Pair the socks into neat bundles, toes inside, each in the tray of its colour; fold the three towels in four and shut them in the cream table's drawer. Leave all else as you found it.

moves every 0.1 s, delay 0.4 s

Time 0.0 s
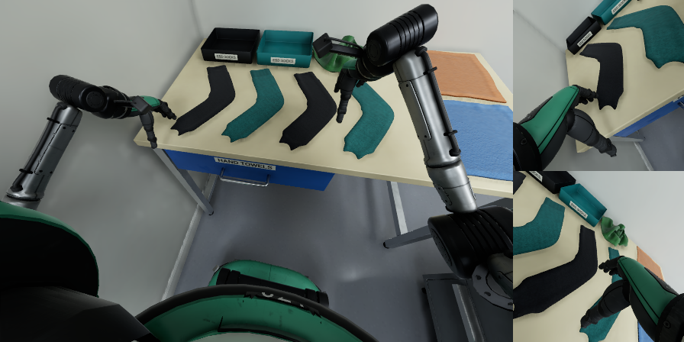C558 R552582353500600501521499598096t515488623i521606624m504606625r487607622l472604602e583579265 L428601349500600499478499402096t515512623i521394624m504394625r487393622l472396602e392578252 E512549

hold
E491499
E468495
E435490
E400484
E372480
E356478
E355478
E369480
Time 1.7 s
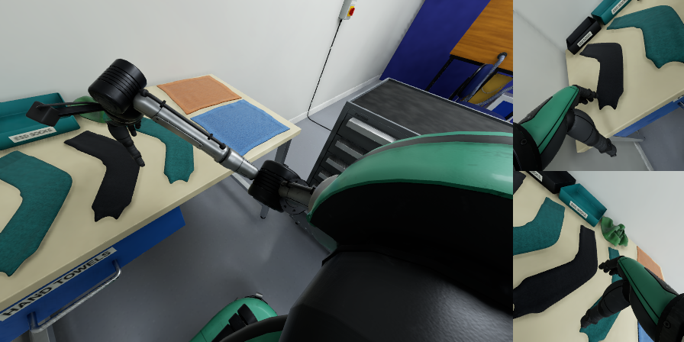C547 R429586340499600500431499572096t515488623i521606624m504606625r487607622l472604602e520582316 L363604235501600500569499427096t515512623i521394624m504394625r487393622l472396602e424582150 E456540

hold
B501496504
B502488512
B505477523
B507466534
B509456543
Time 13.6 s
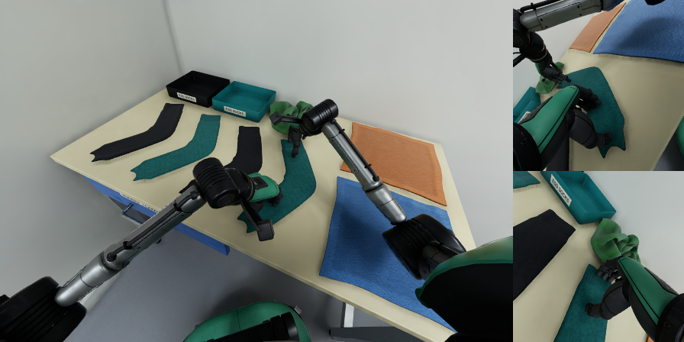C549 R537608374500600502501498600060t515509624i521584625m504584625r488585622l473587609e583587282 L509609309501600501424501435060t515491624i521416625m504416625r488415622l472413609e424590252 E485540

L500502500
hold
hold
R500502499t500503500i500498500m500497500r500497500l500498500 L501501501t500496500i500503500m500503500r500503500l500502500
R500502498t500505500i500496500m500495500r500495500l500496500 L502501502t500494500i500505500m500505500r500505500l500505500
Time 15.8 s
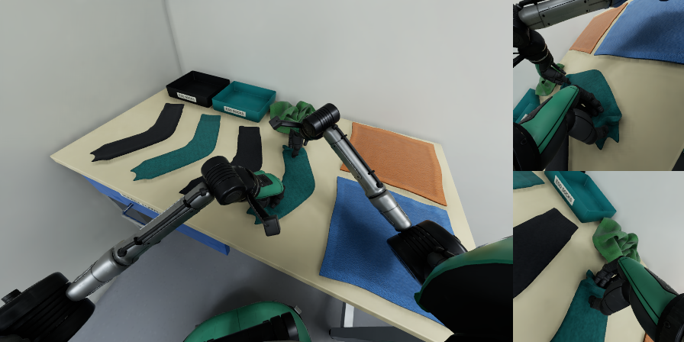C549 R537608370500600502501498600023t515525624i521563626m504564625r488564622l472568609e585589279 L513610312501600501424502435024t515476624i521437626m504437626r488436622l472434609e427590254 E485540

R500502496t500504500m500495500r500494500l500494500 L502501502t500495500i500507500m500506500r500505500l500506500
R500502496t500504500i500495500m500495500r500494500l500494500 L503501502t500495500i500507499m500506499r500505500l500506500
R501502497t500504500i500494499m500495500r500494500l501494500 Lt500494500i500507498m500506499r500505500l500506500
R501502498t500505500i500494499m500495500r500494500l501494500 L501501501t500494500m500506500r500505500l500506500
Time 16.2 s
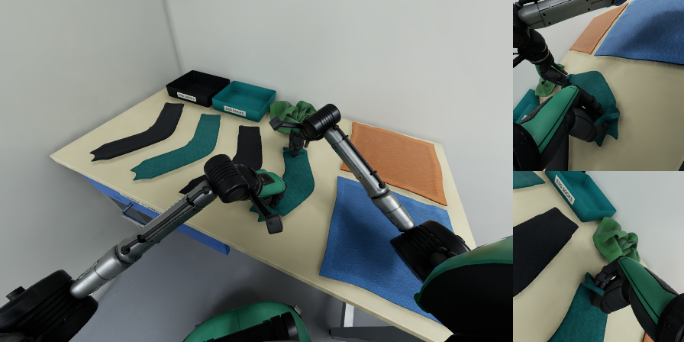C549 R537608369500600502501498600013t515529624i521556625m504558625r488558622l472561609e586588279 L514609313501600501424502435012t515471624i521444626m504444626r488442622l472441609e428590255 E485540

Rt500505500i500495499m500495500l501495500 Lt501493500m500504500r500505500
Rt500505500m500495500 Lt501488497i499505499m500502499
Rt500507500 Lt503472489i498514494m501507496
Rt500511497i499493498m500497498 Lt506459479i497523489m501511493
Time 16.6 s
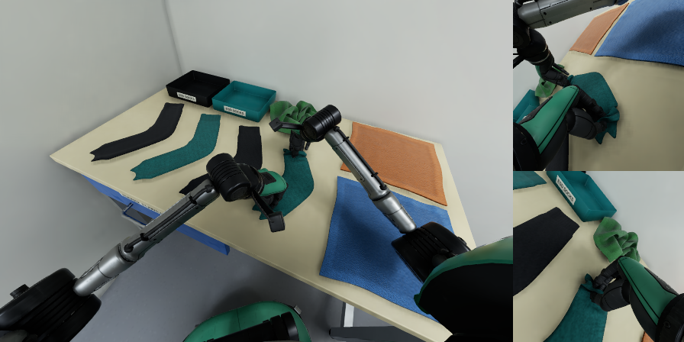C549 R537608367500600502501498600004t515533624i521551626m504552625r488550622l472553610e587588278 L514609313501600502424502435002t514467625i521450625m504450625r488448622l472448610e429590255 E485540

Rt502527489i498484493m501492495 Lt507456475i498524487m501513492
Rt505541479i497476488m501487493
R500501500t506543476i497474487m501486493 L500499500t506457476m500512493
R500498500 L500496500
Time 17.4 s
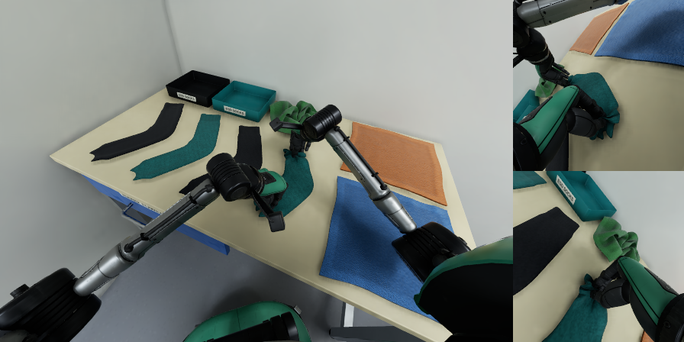C549 R537608367500600502501498600000t516535625i521550625m505549626r488547622l473549610e587588278 L514609313501600501424502435000t515463624i521450626m505452626r488453622l472451610e429590255 E485540

R501478500 L500478500
R501477501 L500477500
R500478500 L500478500
R499477500 L500478500
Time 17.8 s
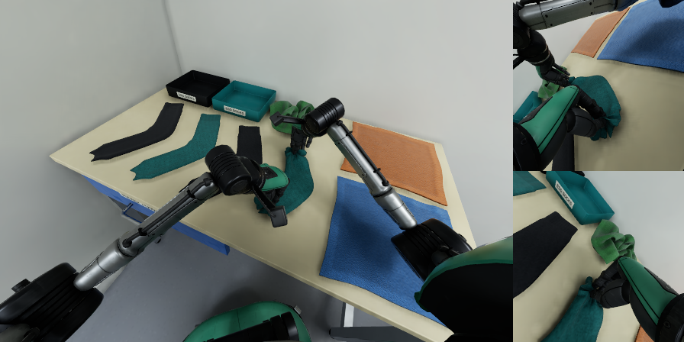C549 R537603367500600502501498600000t516536625i521550625m503546625r488547622l473549610e587587279 L515604313501600501424502435000t515463624i521450626m505452626r488453622l472451610e429588257 E485540

R499478500 L500478499
R500478500 L500477499
R500479500 L500478500e501489511
R500481500 L501480500e496484513
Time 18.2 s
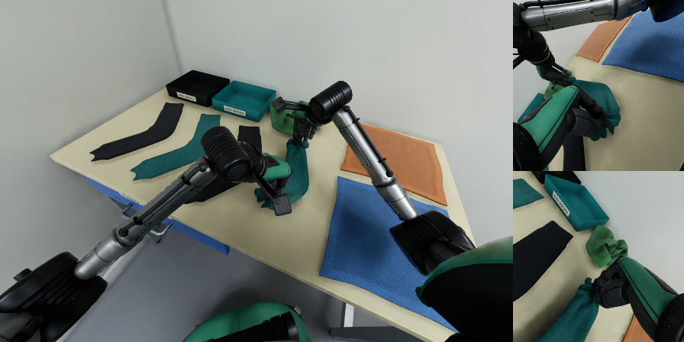C549 R537594367500600502501498600000t516536625i521550626m504547625r488547622l473549610e586585283 L514595314501600502424502435000t515463624i521450626m505452626r488453622l472451610e430586260 E485540

R500483500 L500484500e494484512
R500488500 L500488500e496489508
R500492500 L500493499
hold
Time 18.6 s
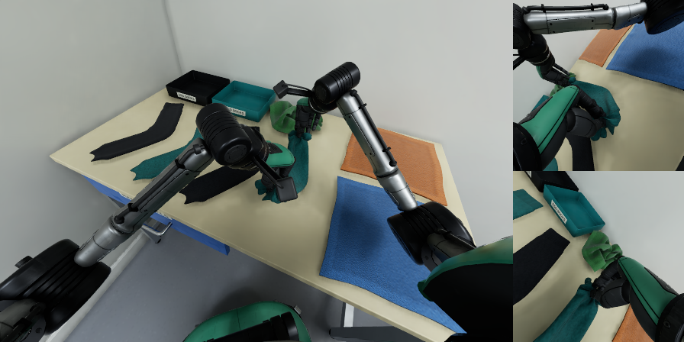C549 R537585367500600502501498600000t516536625i521550626m504547625r488547622l473549610e585583287 L514586313501600502424502435000t515463624i521450626m505452626r488453622l472451610e432582264 E485540

L500499500
hold
hold
hold
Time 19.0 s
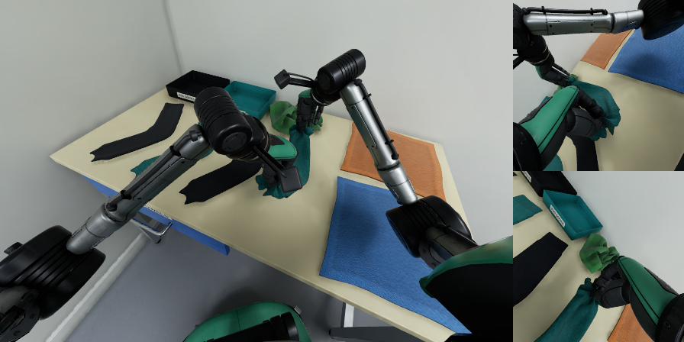C549 R537581367500600502501498600000t516536625i521550626m504547625r488547622l473549610e584581289 L515582313501600502424502435000t515463624i521450626m505452626r488453622l472451610e430578268 E485540

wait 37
B501501500
B505506500
B511514500
B519523500
L496500501 B526531501
B533537501
B537542501
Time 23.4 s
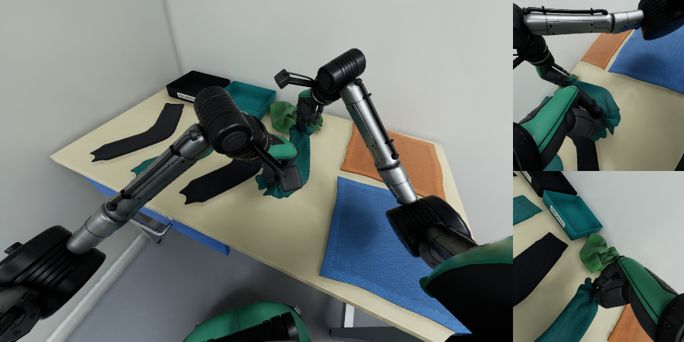C549 R537581367500600502501498600000t516536625i521550626m504547625r488547622l473549610e583581289 L514582314501600502424502435000t515463624i521450626m505452626r488453622l472451610e430578268 E485540

B539545500
B540547500
B539546500
B537543501
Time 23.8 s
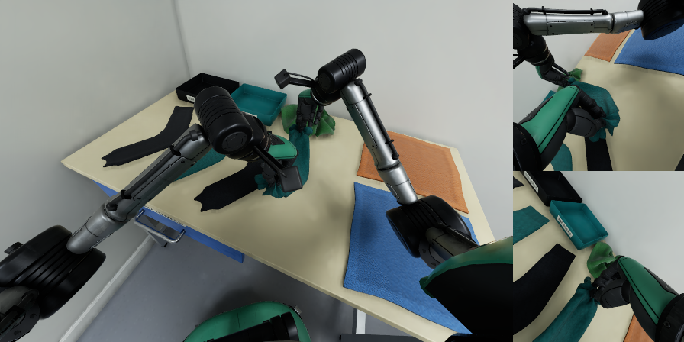C549 R537581367500600502501498600000t516536625i521550626m504547625r488547622l473549610e584581289 L514582313501600502424502435000t515463624i521450626m505452626r488453622l472451610e430578268 E485540

B533539501
B529533500
B523526500
B515517500
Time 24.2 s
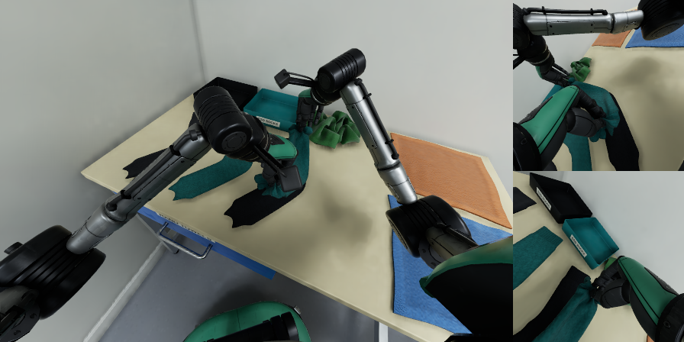C549 R537581367500600502501498600000t516536625i521550626m504547625r488547622l473549610e584581289 L515582313501600502424502435000t515463624i521450626m505452626r488453622l472451610e430578268 E485540

B507509501
hold
hold
R501499499500500501500
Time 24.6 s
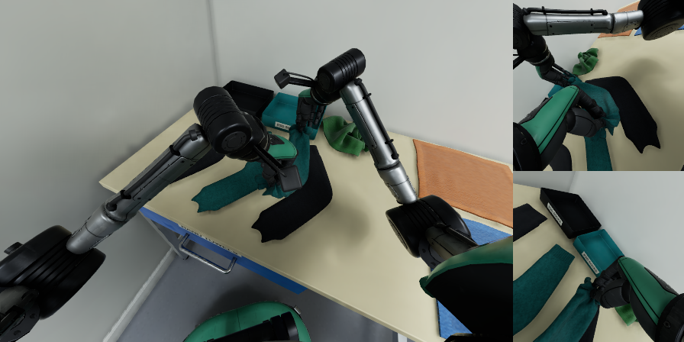C549 R537581367501600502501498600000t516536625i521550626m504547625r488547622l473549610e585581289 L515582313502600501424502435000t515463624i521450626m505452626r488453622l472451610e431578267 E485540

hold
hold
hold
hold
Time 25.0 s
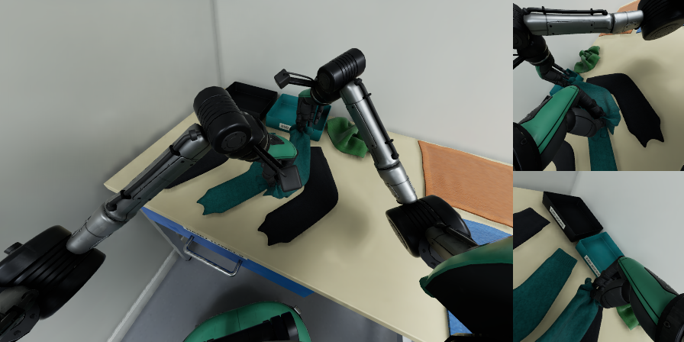C549 R537581367500600502501498600000t516536625i521550626m504547625r488547622l473549610e584581289 L514582313501600502424502435000t515463624i521450626m505452626r488453622l472451610e430578268 E485540

hold
R498500500 L496500501
R494500501 L492500503
R490500502500501500500 L487500504500501500500
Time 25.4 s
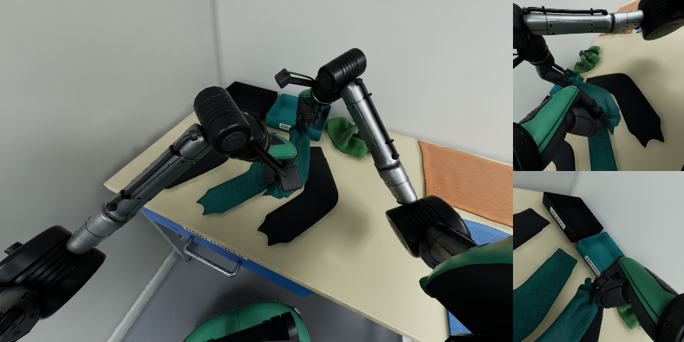C549 R537581367500600502501498600000t516536625i521550626m504547625r488547622l473549610e584581289 L515582313501600502424502435000t515463624i521450626m505452626r488453622l472451610e430578268 E485540

R487499503 L483500505e484495498
R486500504500501500500 L480500506500501500500e481494497
R485500504500502500500 L478500508500501500500
R484501505 L479502507499502500500
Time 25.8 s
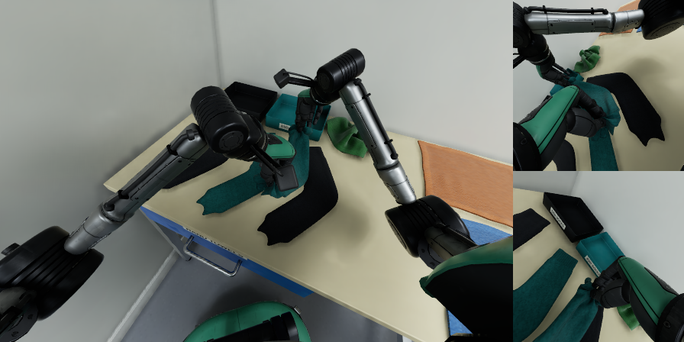C549 R536581367500600502501498600000t516536625i521550626m504547625r488547622l473549610e583581289 L513582314501600502424502435000t515463624i521450626m505452626r488453622l472451610e429578267 E485540

R485501505 L481502507
R485502505500501500500 L483503507500501500500
R487503505501502500500 L484503507500501500500
R487506505 L485507506
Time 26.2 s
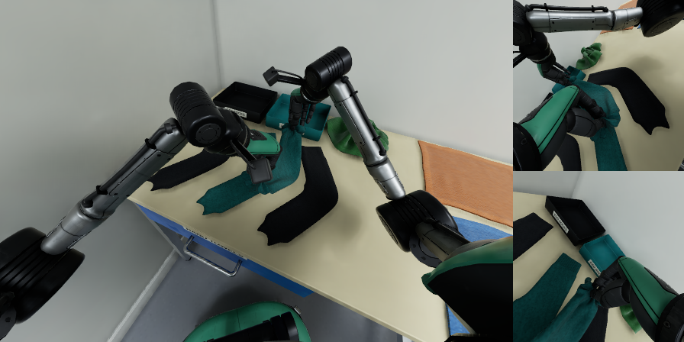C549 R531581369500600502503499600000t516536625i521550626m504547625r488547622l473549610e579581292 L506582316501600502423502436000t515463624i521450626m505452626r488453622l472451610e423576266 E485540

R489509505 L487509506
R490513504 L490513505
R492515503500500500500 L492515503
R494514502 L494514502
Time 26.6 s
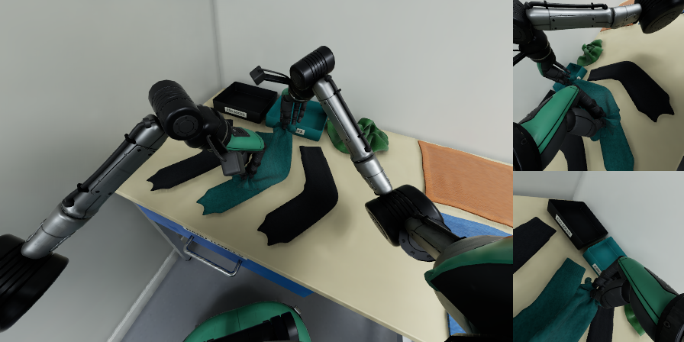C549 R525582371500600502505498600000t516536625i521550626m504547625r488547622l473549610e574580294 L499584319501600501422502438000t515463624i521450626m505452626r488453622l472451610e418576263 E485540

R496510502 L496510502
L498505501
R499501500
hold
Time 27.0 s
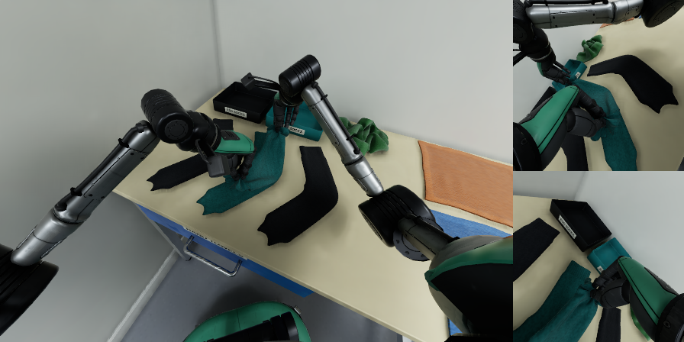C549 R521587373500600502505498600000t516536625i521550626m504547625r488547622l473549610e572581294 L494588321502600501421502438000t515463624i521450626m505452626r488453622l472451610e416578260 E485540

hold
hold
hold
hold
hold
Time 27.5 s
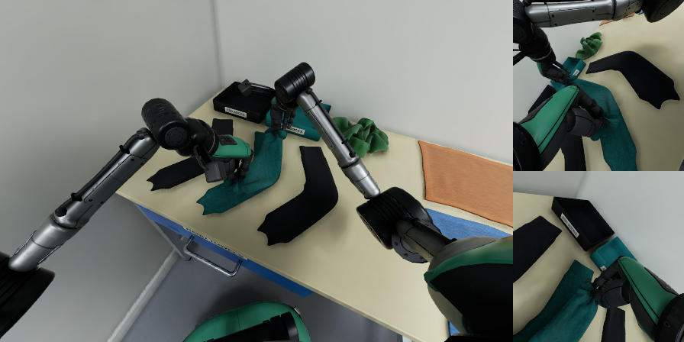C549 R520590373500600502505498600000t516536625i521550626m504547625r488547622l473549610e571582294 L493591322502600501421502438000t515463624i521450626m505452626r488453622l472451610e415579259 E485540

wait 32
R499501500 L499502500
R498504501 L498504501t506459477
R496507502 L496507502
R495509502 L494508502
R493511503 L493511503
R493513503 L493513503
R493514503 L493514503
R494514502 L493514503
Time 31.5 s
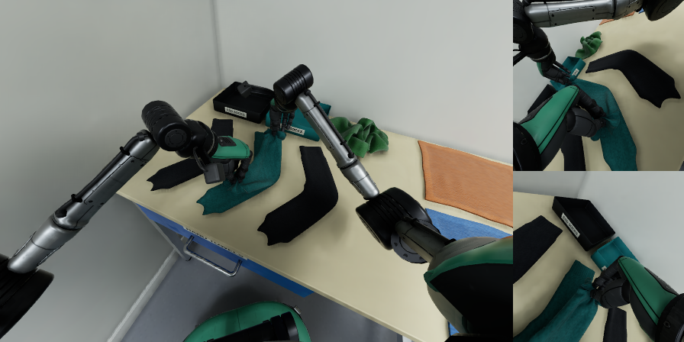C549 R519591374500600502505498600000t516536625i521551626m504547625r488547622l473549610e571582293 L492593322502600501421502438000t515463624i521450626m505451626r488453622l472451610e415579258 E485540

R494514502 L494514503
R494514502 L494514502
R495513502 L495513502
R496511502 L496511502
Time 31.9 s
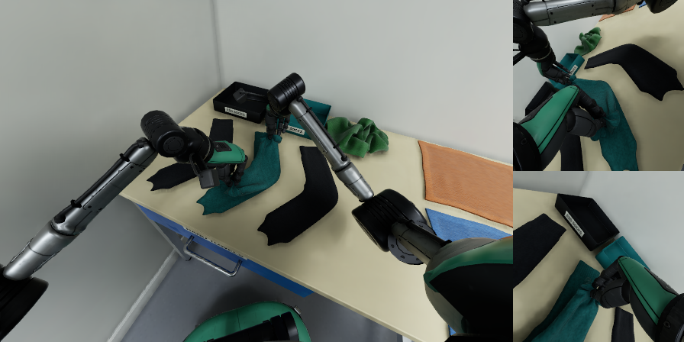C549 R516596375500600502505498600000t516536625i521551626m504547625r488547622l473549610e569583293 L490598323502600501421502438000t515463624i521450625m505451626r488453622l472451610e413580256 E485540

R497509501 L497509501
R498506501 L498506501
L499503500
L500501500
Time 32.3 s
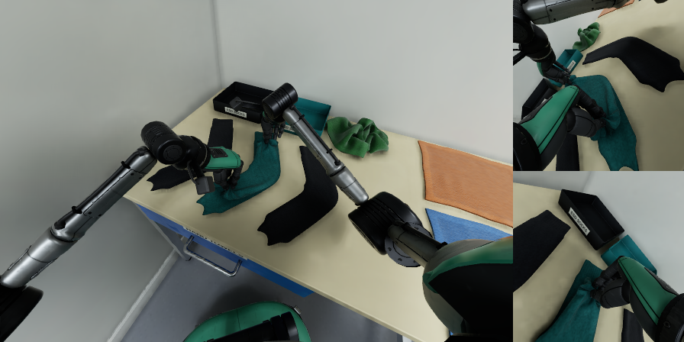C549 R514602376500600502505498600000t516536625i521551626m504547625r488547622l473549610e567585292 L487603324502600501421502438000t515463624i521450625m505451626r488453622l472451610e412582253 E485540

hold
hold
R500502500 L500502500
R500504500 L500504500
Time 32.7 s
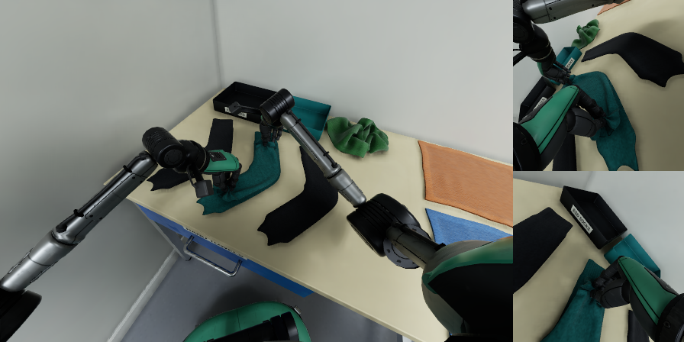C549 R513605377500600502505498600000t516536625i521551626m504547625r488547622l473549610e567585292 L486606325502600501421502438000t515463624i521450625m505451626r488453622l472451610e412582252 E485540

R500506500 L500506500
R500505500 L500505500
R500504499
hold
hold
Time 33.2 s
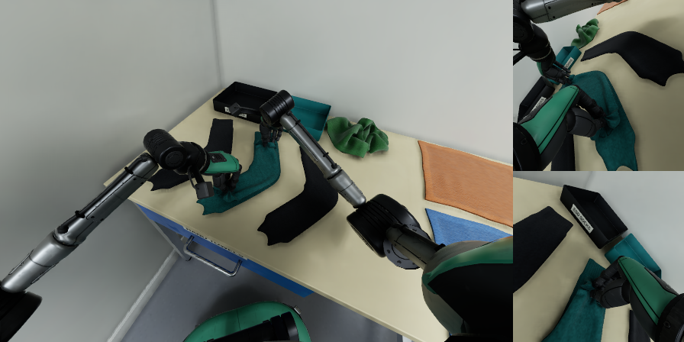C549 R513606377500600502505498600000t516536625i521551626m504547625r488547622l473549610e567585291 L486607325502600501421502438000t514463624i521451625m505451626r488453622l472451610e412583252 E485540

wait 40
R500501500 L500502500
L500503500
R500502500
R500501500
hold
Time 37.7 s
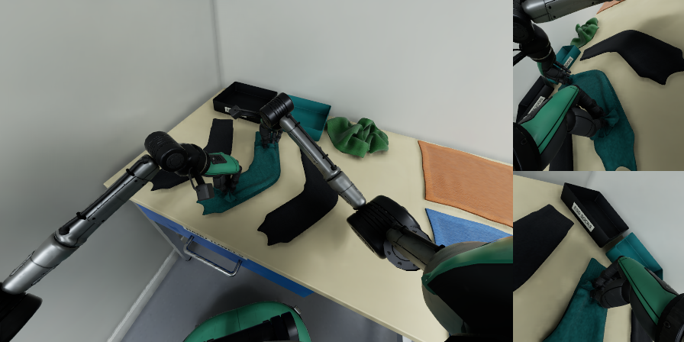C549 R513607376500600502505498600000t516536625i521551626m504547625r488547622l473549610e567586291 L486608325502600501421502438000t514463624i521451625m505451626r488453622l472451610e412583252 E485540

hold
R500501501t504540479i497476488m501490494r500501500l499501500 L499501499t506461479i497522488m500511493r500499500l500499500
R500501503t501522491i499492496m500504499r499512502l496511502 L498501498t503479491i499506497m499498498r499491501l497491502
R500501504t499490500i500518501m500525502r498528501l497525502 L497501498t501511500i500480502m499476500r498473502l497473502
R500500504t499474500i500533500m500538502r500532501l500533500 L497501498t501528500i500470501m500466501r500464501l499467500
R500500503t499468500i499532499m501532500r501522499 L497501498t501534501i499468499m501472500r500473499
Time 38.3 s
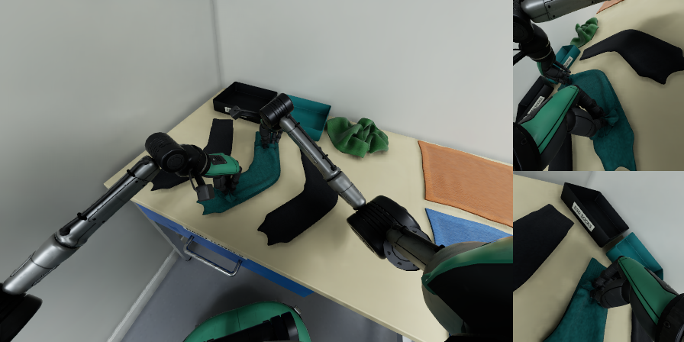C549 R513607377500600502505498600000t516536625i521551626m504547625r488547622l473549610e567586291 L486609325502600501421502438000t514463624i521451625m505451626r488453622l472451610e412583252 E485540

R501500503t500470499i499528497m501523497r502510498 L498501498i499473497m502478498r502487498
R501500504t500480497i499511498m502513496r501507498l502506498 L498501498t501515499i499480496m502485497r501496498l502493498
R500500504t500487498i500501500m500505499r500505499 L497500498t501509499i499487497m502489498l502496499
R499499503t500494498i501496501m500497501 L497500497t501506499i500501501m500500501
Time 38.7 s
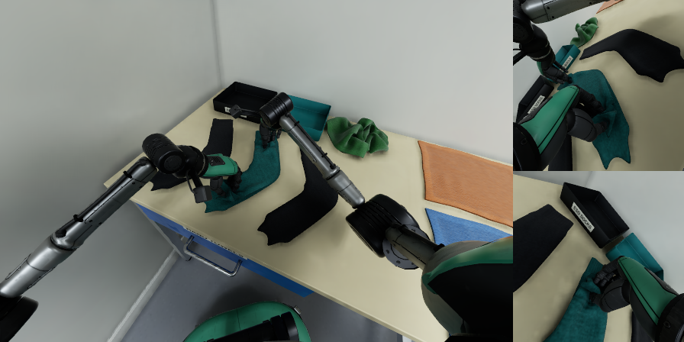C549 R513607378500600502505498600034t515524625i521571627m503574627r486575624l470577611e566586291 L485609324502600501421502438032t515476625i521431627m503426626r486423624l470423611e411583251 E485540

R500499503t500504501m499494502 L497500497t500499500i501506502m499501502r500501500l501501500
R500499503t500509502 L497500498t500482499i501514502m499505501
R501500504t500510502i500499500 L497500498t502466496i500518500m499508500
R500500503t500507501 L497500498t503458491i500522498m500512499r500501500l500501500
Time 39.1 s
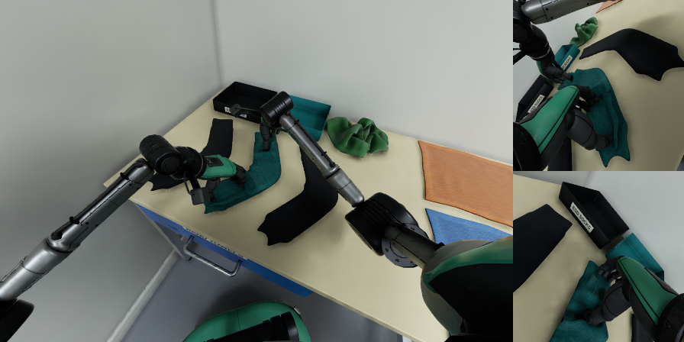C549 R513607379500600502505498600075t515499623i520587625m505590624r488584622l472586609e566585292 L484609323502600501421502438073t515495624i520407623m505408623r488416621l472413609e410583250 E485540

R501500503 L497500498t502472493i500517498m500512499r500506500l500506500
R500500503t500503500 L497500498t500491498m500510499r500511500l500510500
R501500504 L498500498t499506504i500503500m500507500r500513500l500512500
R500500504 L498500498t499510505i500501501r500510500l500510500
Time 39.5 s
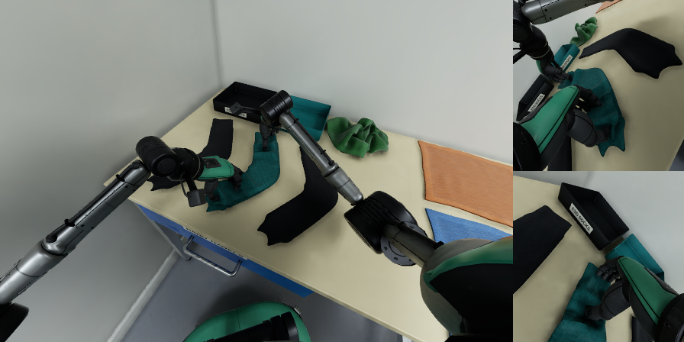C549 R513607381500600502505498600063t515506624i521585625m504585625r488585622l473587609e565585293 L483609322502600501421502438040t516474622i521423625m504415625r488417622l473415609e409583249 E485540

R500500503t500502500 L497500498t499509504i500499501m500502501r500507500l500507500
R500500503 L497500498t499507503m500502501r500505500l500505500
R501500503 L497500498
R501500504 L498500497t499504501
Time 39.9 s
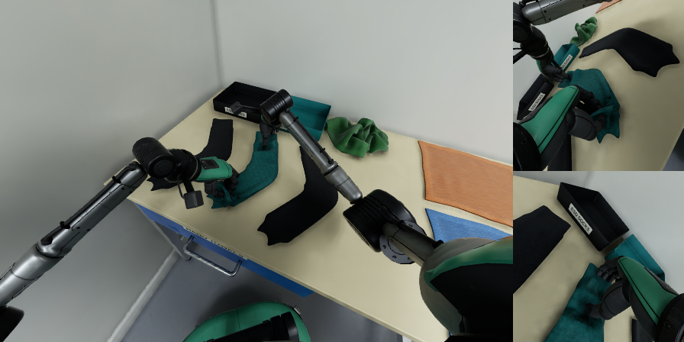C549 R513607382500600502505498600061t515509624i521585625m504585625r488585622l473587609e565584293 L482609321502600501421502438013t517460620i521435624m504427624r488428622l473426609e408583248 E485540

R500500503 L498500497i500500501r500502500l500502500
hold
Lt500502500
R500500500
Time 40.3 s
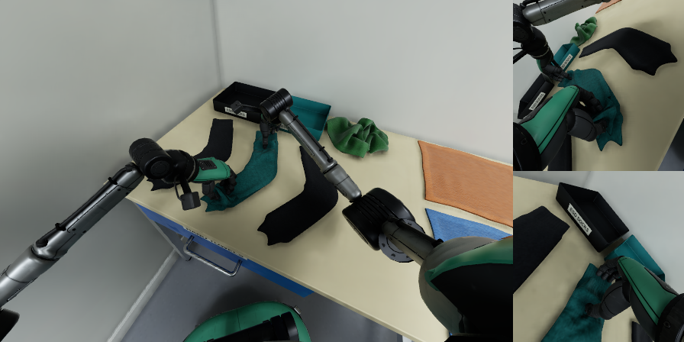C549 R513607383500600502505498600060t515509624i521585625m504585625r488585622l473587609e564584294 L481609321502600501421502438021t515468623i521434624m504429625r488434622l473432609e407583247 E485540

Rt499502500 Lr500501500
Lt500501501
R500498500t500505500i500495500m500495500r500496500l500495500 Lt500501501i500499500r499500500
R500495500t501508500m500498500r500494500l500494500 L499499500t500506501i500495500m500497500r500494500l499495500
R500491500t500501500i500499500r500499500l500498500 L499498500t500512500i500490500m500493500r500489500l499488500
R500487500t500504500i500498500m500498500r500497500l500498500 L500497500t500514500i500488500m500492500r500486500l500487500
R501483500t501516498i500491499m500493499r500494500l500495500 L500496500t500511500r500489500l500489500
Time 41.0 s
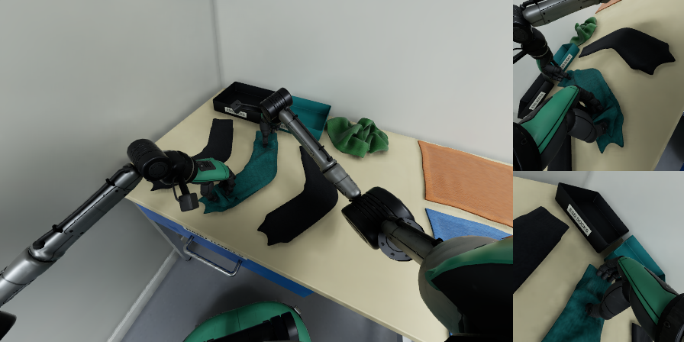C549 R513607384500600502505498600060t515510624i521585625m504585625r488585622l473587609e564583294 L481609320502600501421502438024t515471624i521434625m504429625r488436622l473434609e407583246 E485540

R501482500500498500500t500501500i500499500m500499500r500498500l500499500 L500495500
R503482499499495500500t500496500i500501500m500499500r500501500 L500495500t500502500
R508484497499492499500t499491501l500503500e512493503 L500496500
R514484496499491500500 L500497499
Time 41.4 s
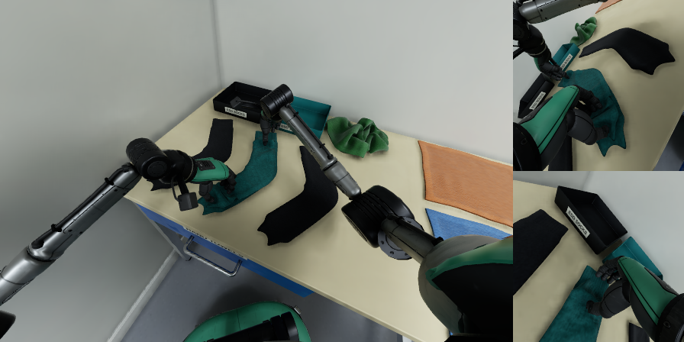C549 R513604384500600502505498600053t515514624i521581625m504582626r488581622l473582609e564582295 L480608320502600501421502438041t515480624i521425626m504423625r487426622l472424610e407583246 E485540

R519486494499490500500 L499498499
R521488492499489500500m500501500 L499499499
R521491491499489500500
R520492491499489500500
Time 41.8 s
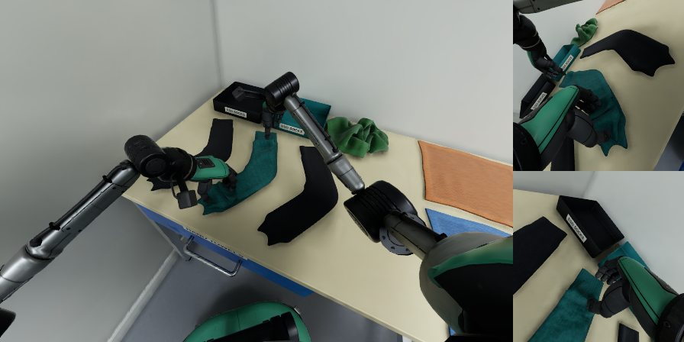C549 R515598383500600501499499600049t515516624i521579625m504579625r488579622l472581609e566580296 L480607320502600501421502438050t515486624i521421625m504421625r487420622l472418609e407582247 E485540

R519493491499489500500
R519494491500489500500 L500500500
R519495491500489501500 L500501500
R519497491499490500500
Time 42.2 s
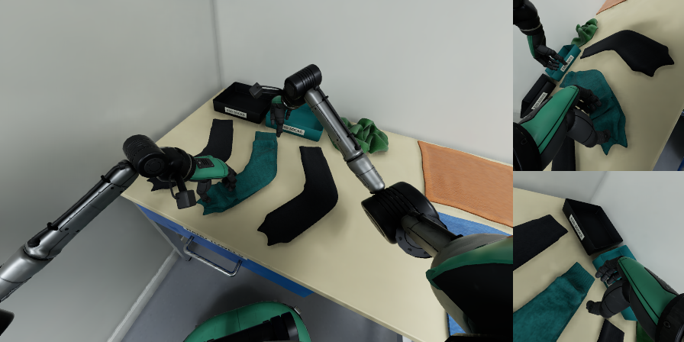C549 R522593381500600501485499599050t515514625i521579625m504579625r488580622l472582609e574580295 L480607320502600501421502438050t515486624i521421625m504421625r487420622l472418609e406582247 E485540

R518497492499491500500 L500502499
R515498493500492500500 L500502500
R511499494500494500500 L500502500
R508500496500496500500
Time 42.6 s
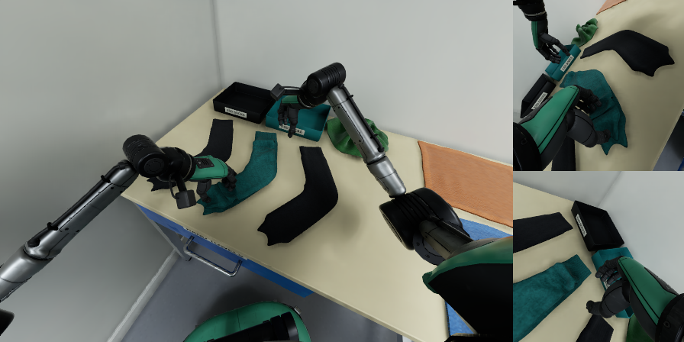C549 R530591377500600501470499595050t515514625i521579625m504580625r488580622l472582609e582579292 L480607320502600501421502438050t515486624i521421625m504421625r487420622l472418609e406582247 E485540

hold
hold
hold
L500502500
